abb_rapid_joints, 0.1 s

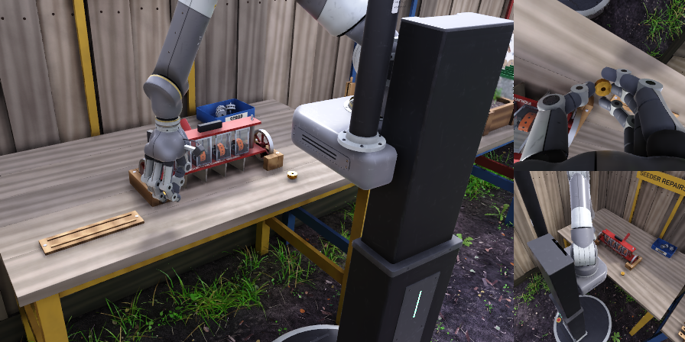R joints -59 45 -9 113 10 26 -88, 366 379 91, 0 1 -100, -47 88 1, 25, tips 0 -19 175, 30 12 175, 0 30 180, -30 11 175. Torso joints 900. Base. Camera -634 756 719, 74 -48 -47, -52 -85 4
MoveAbsJ [-58.9,44.5,-9.3,113.4,10.5,26.5,-88.2], vmax, fine, tool0;
g_MoveTo 25.1;
Set_thumb [0.0,-18.6,174.6];
Set_index [30.3,11.7,174.9];
Set_middle [0.0,29.8,179.6];
Set_ring [-30.3,10.6,174.8];
Set_torso [899.6];
Set_base [0.0,0.0,0.0];

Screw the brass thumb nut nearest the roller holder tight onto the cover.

MoveAbsJ [-57.3,37.6,-7.8,114.5,1.7,32.7,-97.8], vmax, fine, tool0;
g_MoveTo 10.4;
Set_thumb [0.0,-17.0,174.5];
Set_index [30.3,17.3,176.9];
Set_middle [0.0,15.8,176.1];
Set_ring [-30.3,15.7,176.8];
